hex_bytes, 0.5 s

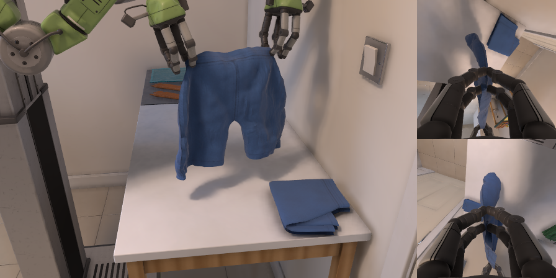R -60 204 769, 30 95 -9, -36 20 91, 0, tips 19 -4 147, 18 5 147, -18 7 145, -18 -9 145. L 167 203 875, -13 95 -29, 45 -20 -87, 0, tips 19 4 147, 18 -5 147, -18 -9 145, -18 7 145. Base. Camera 1336, -1 45 89, 100 1 0

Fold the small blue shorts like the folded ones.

800800800800800800FFF800800800800800800800800800800800800800800800800800800FFF800800800800800800800800800800800800800800800
